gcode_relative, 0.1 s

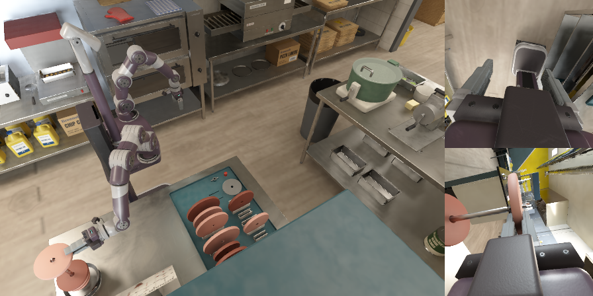R -403 -571 318, -99 -11 1, 0 1 100, 16. L 396 186 230, 0 0 -100, 0 -100 0, 94. Base. Camera -65 -1229 1398, 33 58 -75, 87 -50 0

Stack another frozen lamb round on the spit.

T1 G91 G1 X0.2 Y0.2 Z-20.8 A0.0 B0.0 C0.0 S0.0
